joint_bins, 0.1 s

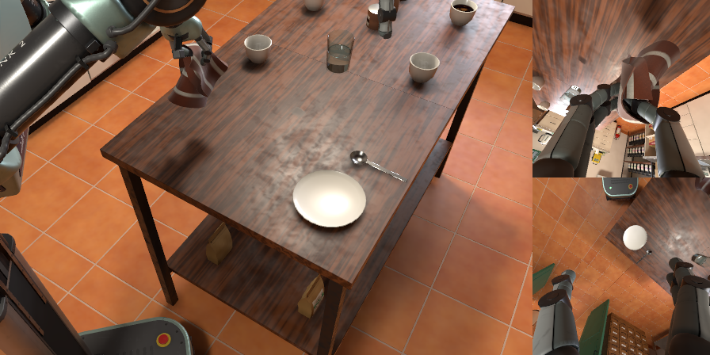R joints 111 -20 5 8 -115 -68, 623 -14 591, 0 0 -100, 0 100 0, 126, tips 0 -75 146, 12 74 147, -12 74 147. L joints -7 39 136 20 -109 3, 403 379 255, 30 29 -91, -92 32 -20, 1, tips 0 12 146, 12 -5 148, -12 -5 148. Torso joints 941. Camera 357 -608 951, 13 64 -76, 98 -21 -1

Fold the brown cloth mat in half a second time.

128 128 128 128 128 128 255 128 128 128 128 128 128 128 128 128 133 139 120 147 139 125 0 128 128 128 128 128 128 128 128 128 128
